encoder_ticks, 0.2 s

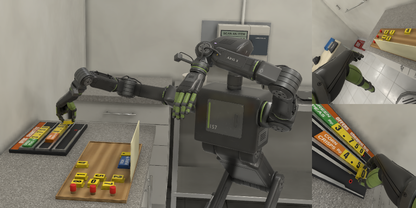R joints 127 91 -108 89 57 -100 48, 351 -648 61, -22 1 -97, 46 -88 -11, 18, tips 15 25 124, 14 70 125, 6 45 62, -10 43 56, -22 42 51. L joints 128 16 -83 95 91 -97 79, 427 -9 238, 0 0 -100, -100 0 0, 96, tips 15 12 123, 21 -106 124, 4 -106 125, -13 -107 122, -28 -104 102. Torso joints 278. Base. Camera 1713 714 671, -81 -53 -27, -55 83 3
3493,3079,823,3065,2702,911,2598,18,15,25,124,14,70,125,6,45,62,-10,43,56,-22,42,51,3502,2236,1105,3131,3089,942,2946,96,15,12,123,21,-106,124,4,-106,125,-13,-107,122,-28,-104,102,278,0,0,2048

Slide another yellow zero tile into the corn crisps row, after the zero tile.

3492,3113,849,3011,2682,932,2509,2,16,41,120,17,55,121,6,45,62,-10,42,56,-21,41,52,3502,2236,1105,3131,3089,942,2946,96,15,12,123,21,-106,124,4,-106,125,-13,-107,122,-28,-104,102,278,0,0,2048
